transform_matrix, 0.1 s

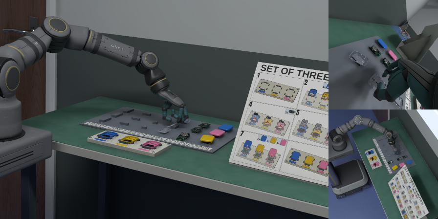R 547 -294 15, 1 1 -100, 3 -100 -1, 9, tips 14 23 90, 15 52 90, 5 37 55. Base. Camera -993 -1041 503, 86 44 -25, 47 -88 6
matrix: 1.000 0.025 0.005 0.547 0.025 -1.000 0.006 -0.294 0.005 -0.006 -1.000 0.015; gripper: 0.009; thumb: 0.014 0.023 0.090; index: 0.015 0.052 0.090; middle: 0.005 0.037 0.055
base: 0.000 0.000 0.000

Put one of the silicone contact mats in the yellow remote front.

matrix: 1.000 0.025 0.005 0.544 0.025 -1.000 0.006 -0.293 0.005 -0.006 -1.000 0.026; gripper: 0.006; thumb: 0.014 0.025 0.089; index: 0.015 0.050 0.091; middle: 0.005 0.037 0.058
